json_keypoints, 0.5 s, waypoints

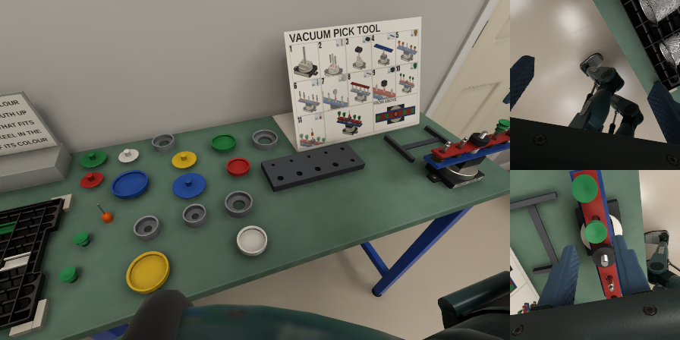R 375 -691 191, -1 0 -100, -100 -1 1, 33. L 252 479 217, 1 1 -100, 70 -71 0, 110. Base. Head -18 45. Camera 107 -25 456, 67 -22 -71, -31 -95 0
{"right": {"points": [375.9, -691.1, 311.1, 401.4, -690.7, 190.8, 348.1, -691.1, 191.3]}, "left": {"points": [251.1, 478.2, 337.0, 297.7, 432.6, 217.1, 206.4, 525.2, 216.9]}, "base": [0.0, 0.0, 0.000], "head": [-0.315, 0.787]}

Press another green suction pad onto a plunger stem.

{"right": {"points": [375.8, -691.9, 314.8, 401.6, -690.7, 194.6, 348.2, -691.2, 195.0]}, "left": {"points": [251.3, 478.8, 337.0, 296.9, 431.8, 217.3, 207.1, 525.8, 216.7]}, "base": [0.0, 7.1, 0.000], "head": [-0.313, 0.787]}
